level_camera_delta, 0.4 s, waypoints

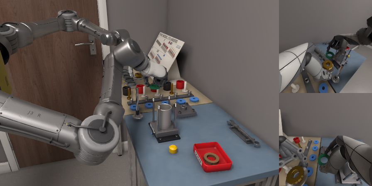R 64 341 836, -1 86 51, 100 3 -3, 29, tips 13 18 134, 16 78 135, 7 48 69, -11 46 61. L -6 322 894, -7 77 -64, -99 0 10, 28, tips 13 -17 134, 17 -75 136, 7 -48 68, -11 -47 60. Base. Camera 500, -1 42 91, 100 2 0

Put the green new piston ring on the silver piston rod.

R421472476499508501485t498509499i500492498m500500500r500499501 L500500500500500500485t501488498i501512498m500500500r500500500 B500500500
